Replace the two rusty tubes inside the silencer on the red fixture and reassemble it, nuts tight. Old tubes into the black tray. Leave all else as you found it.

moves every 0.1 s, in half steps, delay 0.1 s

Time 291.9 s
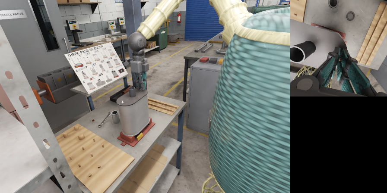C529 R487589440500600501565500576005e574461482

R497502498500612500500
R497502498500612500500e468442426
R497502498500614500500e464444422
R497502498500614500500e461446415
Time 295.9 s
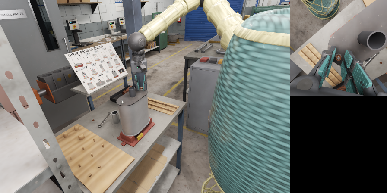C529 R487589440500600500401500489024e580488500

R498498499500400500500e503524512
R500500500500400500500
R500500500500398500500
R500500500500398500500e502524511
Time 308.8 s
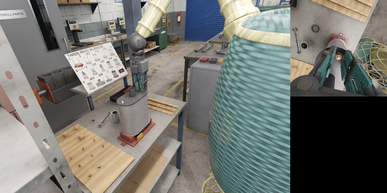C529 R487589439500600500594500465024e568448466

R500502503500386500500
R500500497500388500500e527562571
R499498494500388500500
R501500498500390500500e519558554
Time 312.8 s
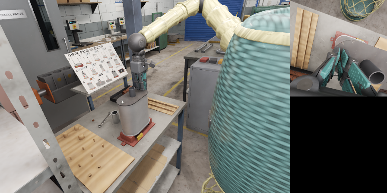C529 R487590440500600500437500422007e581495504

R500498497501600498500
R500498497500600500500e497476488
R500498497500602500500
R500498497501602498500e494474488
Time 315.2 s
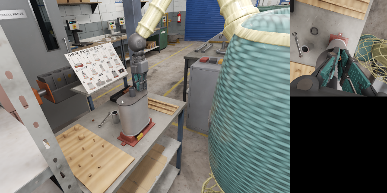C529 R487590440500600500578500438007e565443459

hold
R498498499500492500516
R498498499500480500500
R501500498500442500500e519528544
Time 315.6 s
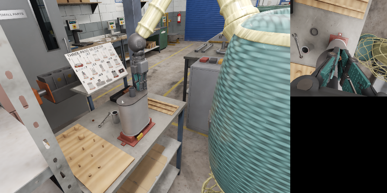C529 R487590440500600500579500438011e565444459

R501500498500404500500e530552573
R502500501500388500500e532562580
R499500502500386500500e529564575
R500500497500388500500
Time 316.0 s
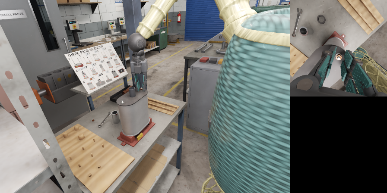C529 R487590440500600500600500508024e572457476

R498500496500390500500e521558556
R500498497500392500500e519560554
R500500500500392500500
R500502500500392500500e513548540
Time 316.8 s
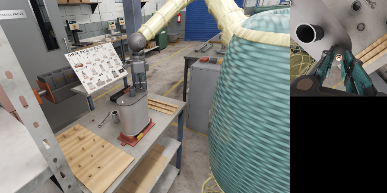C529 R487590440500600500494499600024e578476493

R500500497500396500500
R500500500500396500500e504536521
R500500500500396500500
R501500498498396499500e505532516
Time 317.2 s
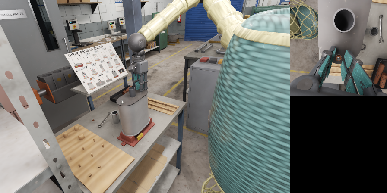C529 R487590440500600501424499565024e579484498

R501500498500398500500
R498500499500400500500e502528514
R498500499500400500500
R498500499500400500500
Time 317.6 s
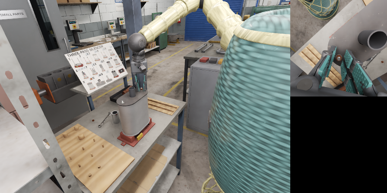C529 R487590440500600500402500482024e580492502

R501498498500400500500e504522511
R501498498500402500500
R500502500497402500500
R498500499500400500500e504520511
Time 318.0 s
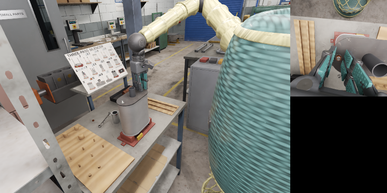C529 R487590440500600500441500419024e581496504

R498500499500402500500
R498500499500434500500
R500500497500476500500
R501498498
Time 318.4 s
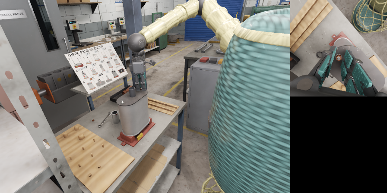C529 R486590440500600501495501400024e581498505

hold
R500500500500500500476
R498500499500504500500
R500500497500514500500
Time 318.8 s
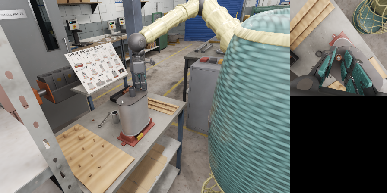C529 R487590440500600500495500400019e581498505

R498498499500544500500e502500501
R500498497500578500500
R501498498500596500500
R501498498500600500500e502480491
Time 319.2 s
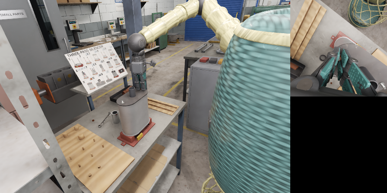C529 R487590440500600500463500407007e581497505

R501498498501598498500
R500498497501598498500e496480492
R500498497501600498500
R500498497501600498500e496476489
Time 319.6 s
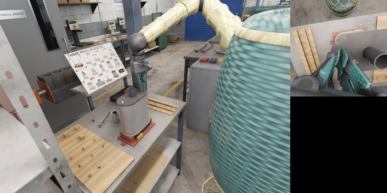C529 R487590440500600500409500459007e581493503

R500498497501600498500
R500498497501602498500e495472486
R500498497501602498500
R500498497501602498500e495468484
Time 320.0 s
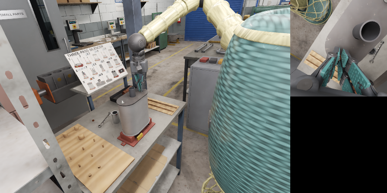C529 R487590440500600500406500534007e580488500

R500498497501604498500
R500498497501604498500e493466480
R500498497501604498500
R500498497501604498500e491462476
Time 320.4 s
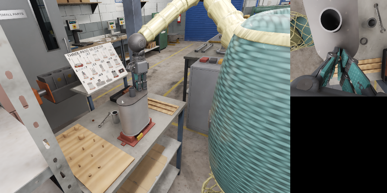C529 R487590440500600500468500595007e578478495

R500498497501604498500
R500498497501604498500e489456469
R500498497501606498500e487456468
R500498497501608498500
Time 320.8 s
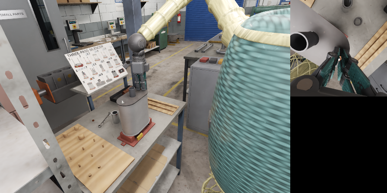C529 R487590440500600500546500589007e576470488

R500498497501610498500e482446454
R500498497501610498500
R500498497501610498500e478442443
R500498497501612498500e474442438
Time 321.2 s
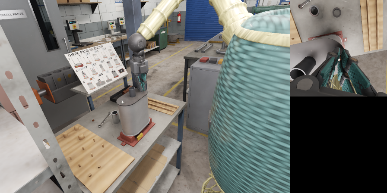C529 R487590440500600500597500525007e572457477

R500498497501614498500e471438428
R500498497501614498500e466438419
R500498497501584498500
R500498497503538500500e487478470
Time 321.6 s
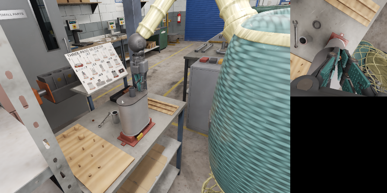C529 R487590440500600500587500451007e567447465

hold
hold
hold
hold
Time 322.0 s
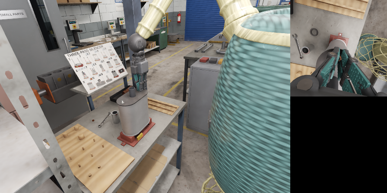C529 R487590440500600501578501437007e565445461

R500498497500492500516
R500498497498480499500
R500498497498442499500
R500500500500404500500e529550567
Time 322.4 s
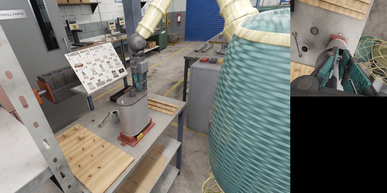C529 R487590439500600500585500447024e567448465

R502500501500388500500e534564578
R502500501500388500500
R498500499500390500500e523560562
R498500496500390500500
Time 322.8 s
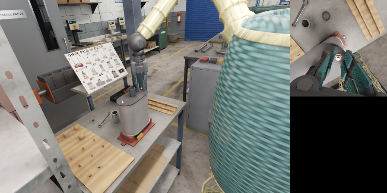C529 R487590440500600500596500528024e573461481

R500500497500392500500e517556550
R501500498498394499500
R500500500498394499500e512548537
R498500499500394500500
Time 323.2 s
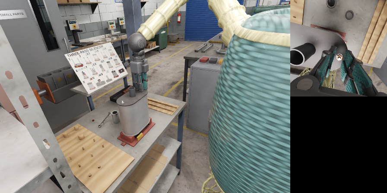C529 R487590440500600500544500590024e577473490

R500500497500394500500e509544532
R502500497500394500500
R500500500499396502500e509538524
R500500500500398500500
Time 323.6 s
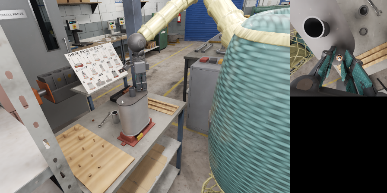C529 R487590439500600500465500594024e579481497

R500500500500398500500e506534519
R500500497500398500500
R500500497500400500500e504534518
R500500500500400500500
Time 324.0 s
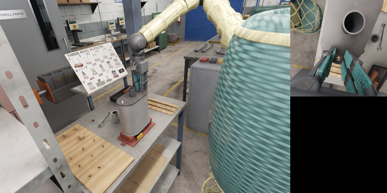C529 R487590439500600500409500542024e580488500

R500500500499398502500
R501500498500398500500e506522512
R501500498500400500500
R498500499500400500500
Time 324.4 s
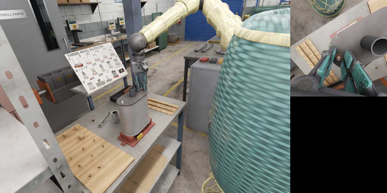C529 R487590440500600500403500475024e580492502

R498500499500398500500e502522511
R498500499500398500500
R500500500500400500500
R500500500500400500500e503524510
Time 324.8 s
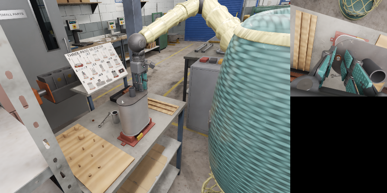C529 R486590440500600501449500414024e581497504

R500500497498398499500
R498500499498398499500
R500500500500410500500
R501498498500448500500
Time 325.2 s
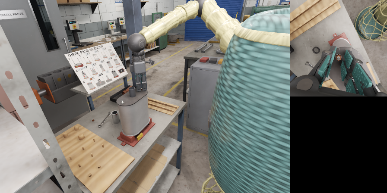C529 R486590440500600500524500403024e581500506

R500498497500482500500
hold
hold
R500498500500508500476
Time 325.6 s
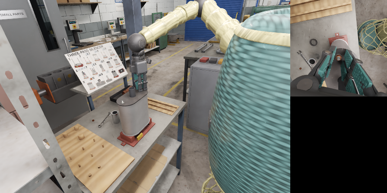C529 R486590440500600500546500411024e581501506

R500498500500520500500e503506502
R501500498500550500500
R501500498500584500500
R498500499502600501500e499484494
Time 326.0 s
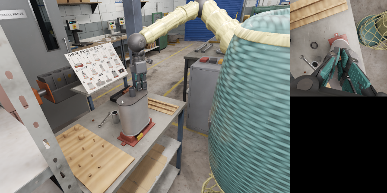C529 R487590440500600500520500402006e581500506

R501500498502602501500
R501500498500600500500
R501500498500602500500e499482492
R500500497501604498500
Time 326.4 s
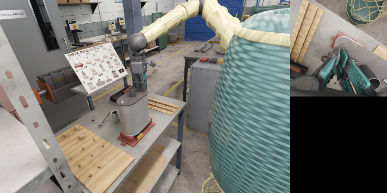C529 R487590440500600500446500416005e581496504

R500500497501604498500e495484494
R500500497500604500500
R501500498500584500500
R501500498500558500500
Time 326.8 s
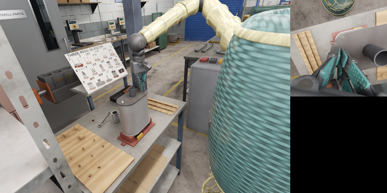C529 R487590440500600500406500466006e581493503

R500498497500538500500
R501498498500532500500
R501498498500534500500e500496497
R500498497500534500500
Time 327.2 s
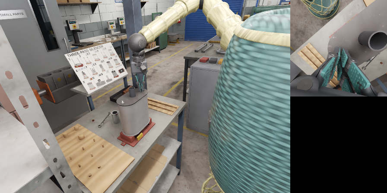C529 R487590440500600500400500502006e580490501

R500498497500536500500
R500498497500558500500e498486493
R500498497500586500500
R500498497500598500500e495474486
